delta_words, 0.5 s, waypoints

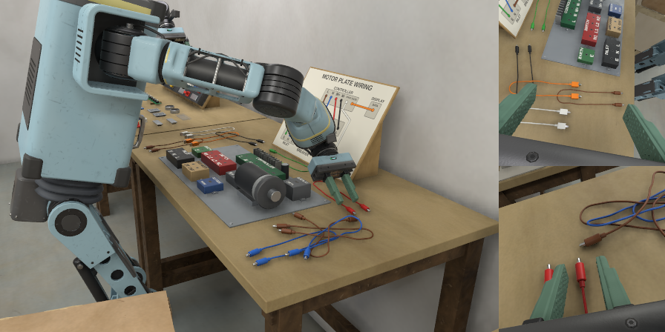R 243 483 1053, 30 57 -76, -93 0 -37, 33. L -267 223 1713, 33 71 -62, -88 0 -47, 100. Base. Camera 518, 0 35 94, 100 0 0

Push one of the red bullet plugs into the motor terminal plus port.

R right 3 down 3 near 1 tipaway 0 L tipaway 0 B500500500
